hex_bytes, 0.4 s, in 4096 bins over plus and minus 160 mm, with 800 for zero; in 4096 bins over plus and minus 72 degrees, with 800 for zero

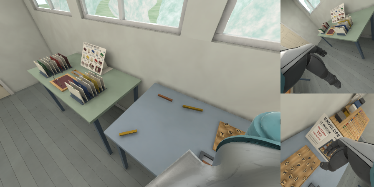R 725 348 201, -37 91 20, 80 42 -43, 32, tips 15 23 124, 24 70 126, 7 71 125. L -469 315 75, -1 100 1, 54 1 -84, 96, tips 15 12 123, 21 -106 124, 4 -106 125. Base. Head -33 43. Camera 698, 0 67 74, 100 0 0

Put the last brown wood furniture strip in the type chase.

800800800800800800AA8800800800800800800800800800800800800800800800000800800800800800800800800800C777C0883800800
